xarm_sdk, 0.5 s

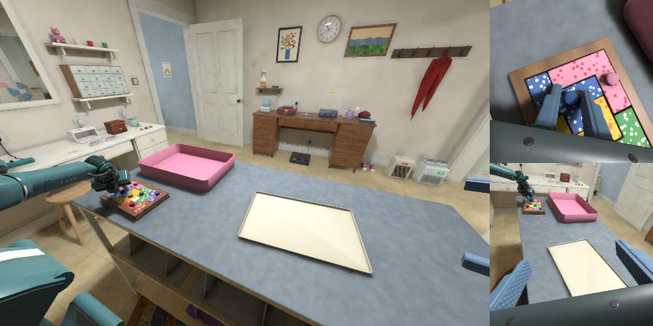R 363 -176 324, 39 88 -28, 88 -28 38, 110. L 416 752 44, 34 44 -83, 78 -62 -1, 26. Base. Camera 113 36 485, 80 35 -48, 40 -92 0
right.set_servo_cartesian([362.8, -176.2, 323.9, 126.2, -62.2, 123.1])
right.set_gripper_position(850)
left.set_servo_cartesian([416.4, 752.1, 44.1, -179.4, -33.9, 51.4])
left.set_gripper_position(204)
base.move(0.0, 0.0, 0.0)

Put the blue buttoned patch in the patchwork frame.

left.set_servo_cartesian([413.7, 748.4, 94.3, -179.0, -34.1, 51.1])
left.set_gripper_position(513)
base.move(-0.1, 0.2, 0.0)
